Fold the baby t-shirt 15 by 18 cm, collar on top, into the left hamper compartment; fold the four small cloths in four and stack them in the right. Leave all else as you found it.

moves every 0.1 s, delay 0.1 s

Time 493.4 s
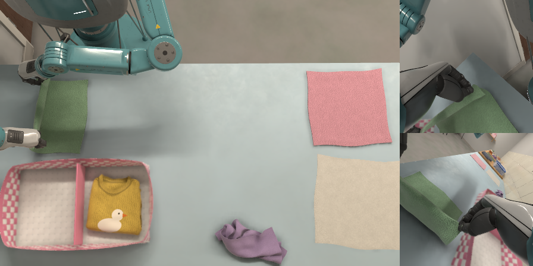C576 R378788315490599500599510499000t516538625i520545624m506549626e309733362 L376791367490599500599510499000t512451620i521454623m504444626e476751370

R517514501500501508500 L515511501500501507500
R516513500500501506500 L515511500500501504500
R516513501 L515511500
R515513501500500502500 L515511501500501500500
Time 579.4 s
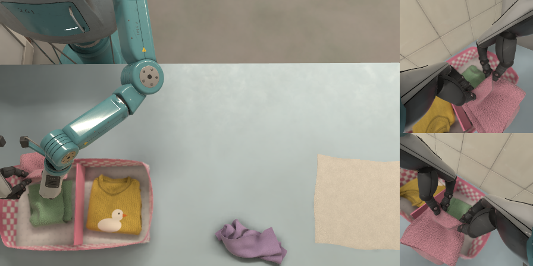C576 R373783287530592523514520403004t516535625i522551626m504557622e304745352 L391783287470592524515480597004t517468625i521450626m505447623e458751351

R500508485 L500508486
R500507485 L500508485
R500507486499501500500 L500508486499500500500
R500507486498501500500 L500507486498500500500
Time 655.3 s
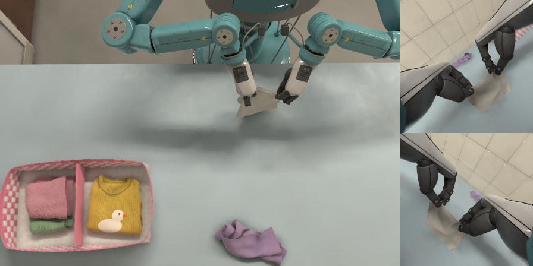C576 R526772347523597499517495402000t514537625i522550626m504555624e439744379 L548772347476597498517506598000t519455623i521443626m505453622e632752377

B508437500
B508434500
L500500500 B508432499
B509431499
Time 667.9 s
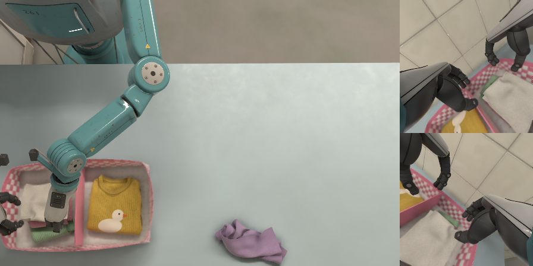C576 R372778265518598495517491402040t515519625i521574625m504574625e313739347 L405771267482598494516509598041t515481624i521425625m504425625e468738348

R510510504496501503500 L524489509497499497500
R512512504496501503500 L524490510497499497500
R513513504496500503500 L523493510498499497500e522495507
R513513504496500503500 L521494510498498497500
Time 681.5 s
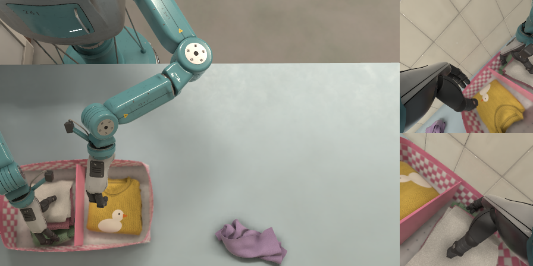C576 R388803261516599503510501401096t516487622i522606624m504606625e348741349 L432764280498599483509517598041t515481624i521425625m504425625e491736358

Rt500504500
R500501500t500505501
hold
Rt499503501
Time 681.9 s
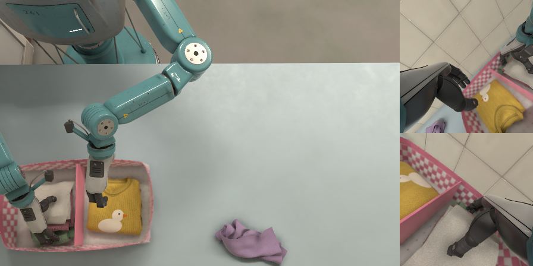C576 R388803261515599503510501401096t516490622i522606624m504606625e347741349 L432764280498599483509517598041t515481624i521425625m504425625e491736358

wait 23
Rt499502500
hold
hold
hold
hold
hold
hold
Rt499506503i500494501m500498500
R500500501t499504502m500495500
R500500502t500503502i500495501
R499501504t500501500m500495500
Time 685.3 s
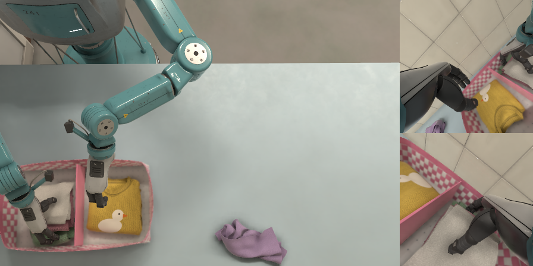C576 R388803261515599503510501401093t515494624i521600625m505603625e345742348 L432764280498599483509517598041t515481624i521425625m504425625e491736358

Rt500505501i500497501m499500500
R499502503t499500500i499500500m500498500
Rm500498500
hold
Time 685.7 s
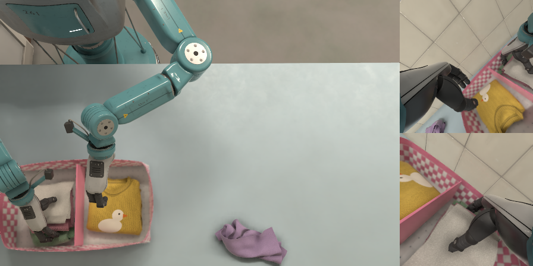C576 R388803262516599503510501401089t516496625i521598626m504602625e342743348 L432764280498599483509517598041t515481624i521425625m504425625e491736358

hold
R500501500500501500500
R501501500501501500500i501500500m500498500
R502500499502501501500
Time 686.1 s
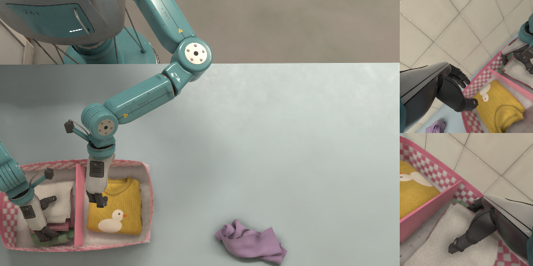C576 R388803263515599503509502400091t515494625i521599626m504600625e342743348 L432764280498599483509517598041t515481624i521425625m504425625e491736358

R502499498503502502500
R502500500503502502500t501501500
hold
R500501500500501501500m499499501
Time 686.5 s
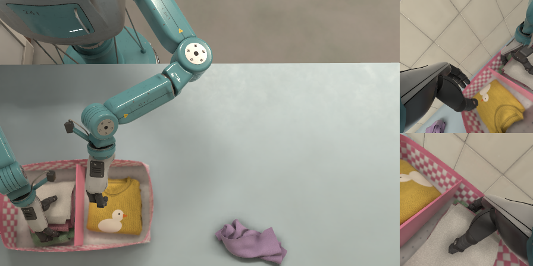C576 R388803263513599507507506400090t515494624i521599626m504599625e351740349 L432764280498599483509517598041t515481624i521425625m504425625e491736358

Rt501501500
hold
Rt501502500
Rm500499500
R500500501t500502500e505498500
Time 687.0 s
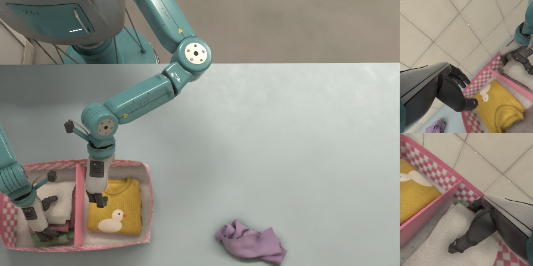C576 R388803263513599506506505400090t515494624i521599626m504599626e352739349 L432764280498599483509517598041t515481624i521425625m504425625e491736358

R500500501501501500500e506498501
R501500502m500500499e498501498
R500501502501501501500e490504497
R500501503502501501500
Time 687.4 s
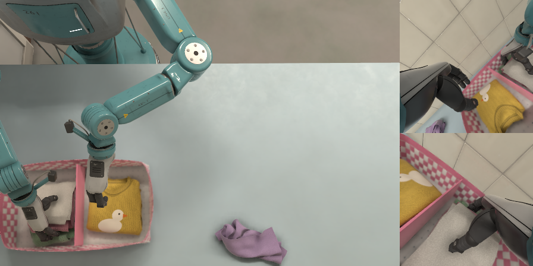C576 R388803263513599507506506400089t515495624i521599626m504599626e353739349 L432764280498599483509517598041t515481624i521425625m504425625e491736358

R500501504m500499500
R500500505502500501500
R499501504502500502500t500500501
R500500505502500502500
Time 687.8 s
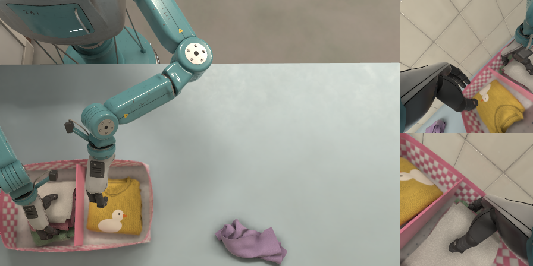C576 R388803265511599509505509401089t515495624i522600625m504600625e349740349 L432764280498599483509517598041t515481624i521425625m504425625e491736358

R501499506i499499500
R499500505502500501500t501500500m500498501
R499501504501500502500
hold
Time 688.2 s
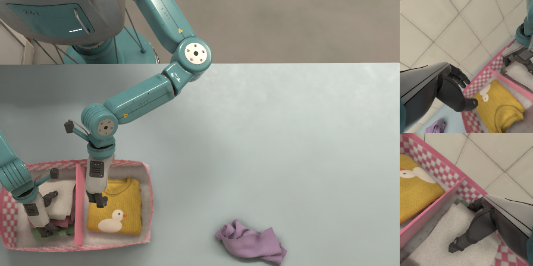C576 R388803267509599511504511401089t515495625i521599625m504599625e346741348 L432764280498599483509517598041t515481624i521425625m504425625e491736358

Rt499500500
hold
hold
hold
hold
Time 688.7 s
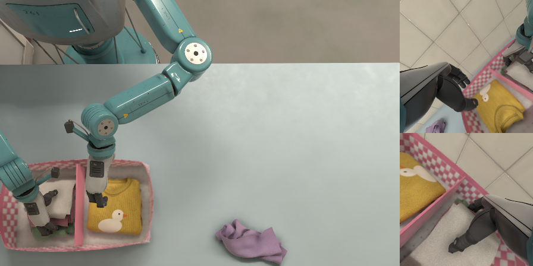C576 R388803267508599511504511401090t515494625i521599625m504599626e345741348 L432764280498599483509517598041t515481624i521425625m504425625e491736358

R500500501501500500500m500499500
R499500502i501500500
R499500504
R498501505
R497501505501500501500
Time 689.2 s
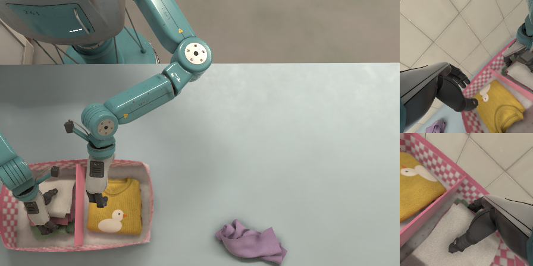C576 R388803269508599512504511401090t515494625i522599625m504599625e342742347 L432764280498599483509517598041t515481624i521425625m504425625e491736358

R497501506
R497501506
R497501506501501500500
R498500504i499500500
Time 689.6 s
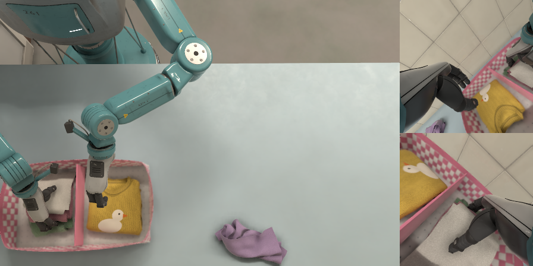C576 R386803271507599512504512401090t515494625i522599625m504599625e337743347 L432764280498599483509517598041t515481624i521425625m504425625e491736358

R499500503
hold
hold
hold
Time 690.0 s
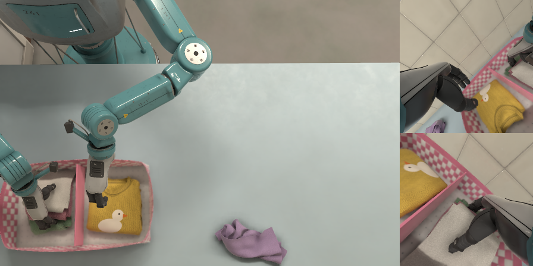C576 R386803272507599513504512401090t515494625i521599625m504599625e336743347 L432764280498599483509517598041t515481624i521425625m504425625e491736358

hold
R500498500
R500495500
R500491499m500499499
R500487499e498490497
R500485500m500501500
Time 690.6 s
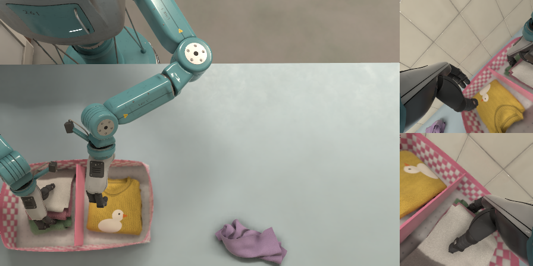C576 R386800271507599513503513401089t515494625i521599625m504598625e336741346 L432764280498599483509517598041t515481624i521425625m504425625e491736358

R500485500
R500487499
R499489498
R499493498
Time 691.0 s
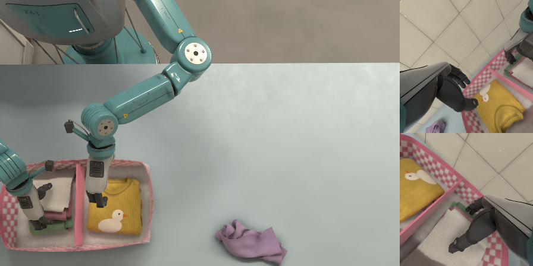C576 R386794271507599513503513401090t515494625i521599625m504600625e335738345 L432764280498599483509517598041t515481624i521425625m504425625e491736358

hold
hold
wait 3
Rt500504500i500494500m500494500
R499499499t500510500i500489500m500489500
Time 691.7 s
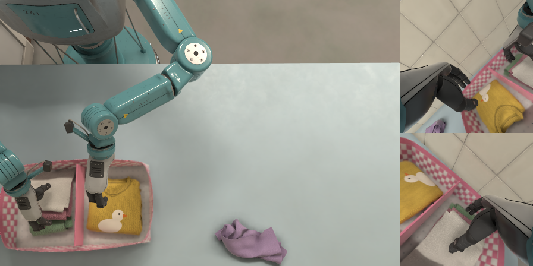C576 R386793271507599513503513401089t515495625i521599625m504599625e335737345 L432764280498599483509517598041t515481624i521425625m504425625e491736358

R498499497499499501500t500510500i500488500m500488500
R498498496498499501500t500509499i501489500m500488500
R498498495497499501500t500509499i501488500m500488500
R497497495497499501500t500510500i500488500m500488500
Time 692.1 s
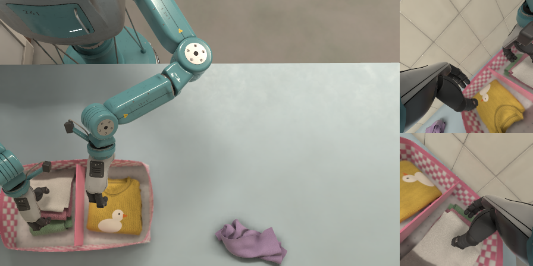C576 R385792269506599510505510401059t515508624i521582625m504583625e335737345 L432764280498599483509517598041t515481624i521425625m504425625e491736358

R496497495497499501500t500511500i500488500m500488500
R496498494497499501500t500511500i500488500m500488500
R496498494497499501500t500510500i500488500m500488500
R497498494498499501500t500510500i500494500m500495500
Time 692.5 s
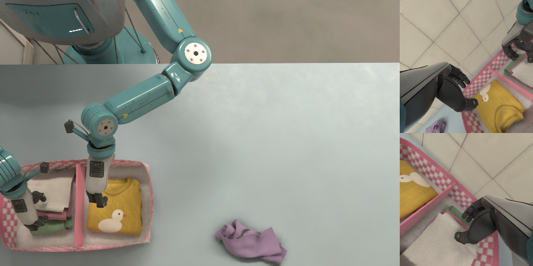C576 R383791267504600507506507400035t515519624i521569626m504569625e334737345 L432764280498599483509517598041t515481624i521425625m504425625e491736358

R497498495498499501500t500510500i500495500m500495500
R498499495498500501500t500503499i500496499m500498499
R498500495t501511497i499490497m500493498
R499501496499500500500t500503500i499500500m500499500
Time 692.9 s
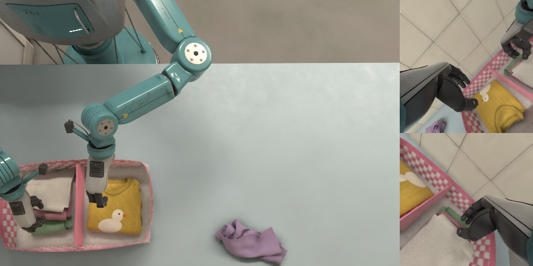C576 R382791264503600504506504400016t515530624i521560624m504562624e335736345 L432764280498599483509517598041t515481624i521425625m504425625e491736358

R499501496498500500500t501508499i500496499m500498500
R498502496t500496501i501505501m500502501
R498502496499500501500t500498501
R499502496i500504501
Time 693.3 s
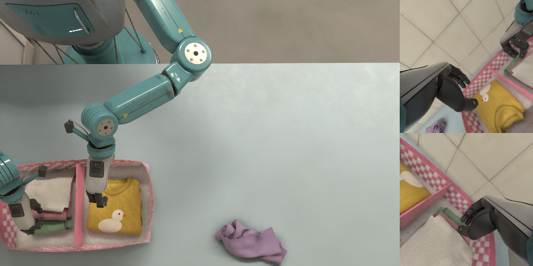C576 R381792263502600502506502400014t516532624i521561625m504562625e336736345 L432764280498599483509517598041t515481624i521425625m504425625e491736358

R499502496
R499502496499500500500
R499502497
R499502498
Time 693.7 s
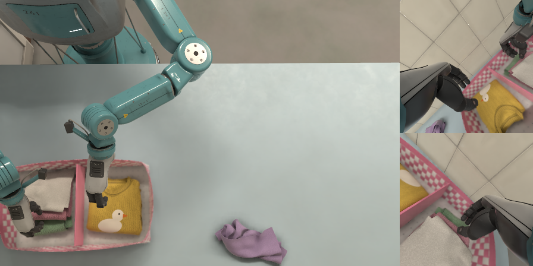C576 R381792261502600501506501400016t515531624i521562625m504562625e338737346 L432764280498599483509517598041t515481624i521425625m504425625e491736358

R500502499499500500500
R500501499
hold
hold
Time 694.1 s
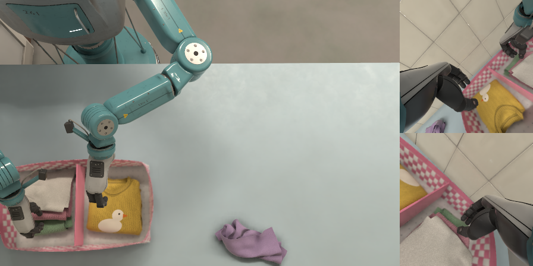C576 R381793261502600500506500400016t515531624i521562625m504562625e338737346 L432764280498599483509517598041t515481624i521425625m504425625e491736358

hold
R501501500
R502503499499500501500
R502505499
R502506499499500500500
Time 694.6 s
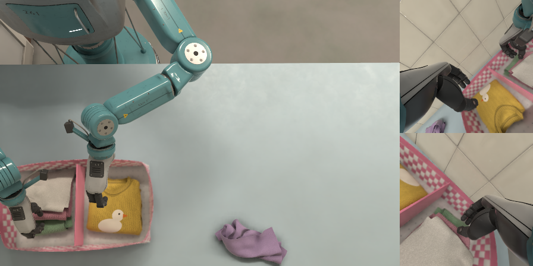C576 R381794260501600500506499400016t515531624i521562625m504562625e340737346 L432764280498599483509517598041t515481624i521425625m504425625e491736358

R502506499
R502506499
R501505500
R500505500
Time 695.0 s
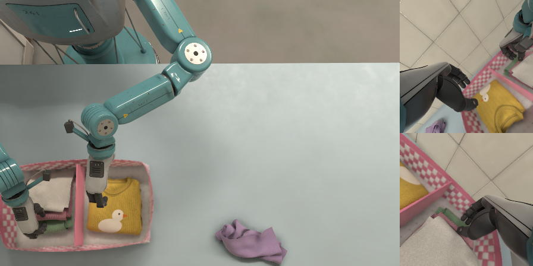C576 R382796260501600499507499400016t515531624i521562625m504562625e342738346 L432764280498599483509517598041t515481624i521425625m504425625e491736358

R500506500
R501506500
R500506500
R500506500
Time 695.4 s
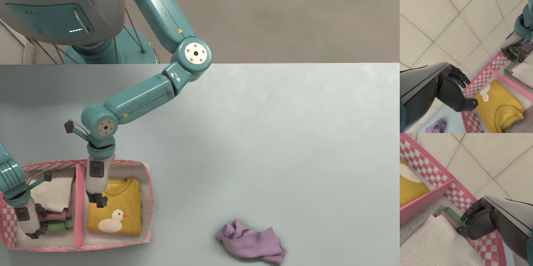C576 R382799260501600499506499400016t515531624i521562625m504562625e343739347 L432764280498599483509517598041t515481624i521425625m504425625e491736358

R500506500
R500506500
R500506500t499500500
R500506500
